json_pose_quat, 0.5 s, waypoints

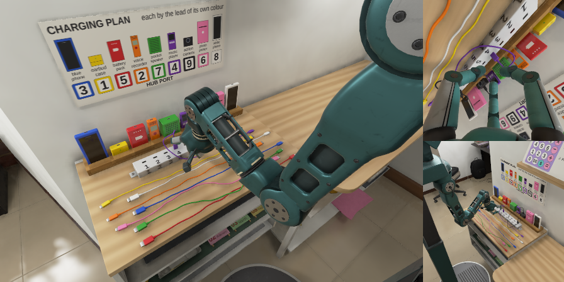R 501 50 107, 74 2 -68, 66 21 72, 30, tips 0 -26 154, 19 11 152, -19 11 152. Base. Camera 10 283 592, 61 -42 -67, -55 -83 1
{"arm": {"position": [0.501, 0.050, 0.107], "rotation": [0.308, 0.574, 0.713, 0.259], "gripper": 0.030, "thumb": [0.000, -0.026, 0.154], "index": [0.019, 0.011, 0.152], "middle": [-0.019, 0.011, 0.152]}, "base": [0.000, 0.000, 0.000]}

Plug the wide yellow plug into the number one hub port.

{"arm": {"position": [0.484, -0.011, 0.117], "rotation": [0.341, 0.373, 0.855, 0.118], "gripper": 0.028, "thumb": [0.000, -0.023, 0.153], "index": [0.019, 0.010, 0.152]}}
